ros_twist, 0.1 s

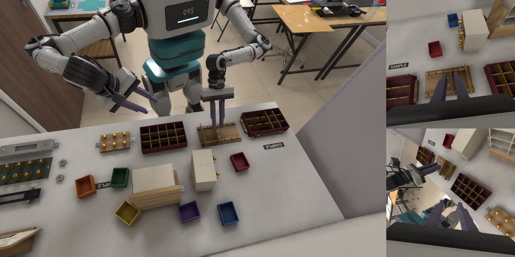R 399 -308 222, -5 57 -82, 8 -82 -57, 44. L 526 -65 80, 52 -18 -84, -33 -94 -1, 22. Base. Camera 852 -424 744, -46 32 -83, 52 85 5

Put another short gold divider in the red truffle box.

right_twist: {linear: {x: 0.000, y: 0.000, z: 0.000}, angular: {x: 0.00, y: 0.00, z: 0.00}}
right_gripper: {position: 0.044}
left_twist: {linear: {x: 0.002, y: -0.006, z: -0.004}, angular: {x: 0.00, y: 0.00, z: 0.00}}
left_gripper: {position: 0.022}
cmd_vel: {linear: {x: 0.000, y: 0.000}, angular: {z: 0.00}}
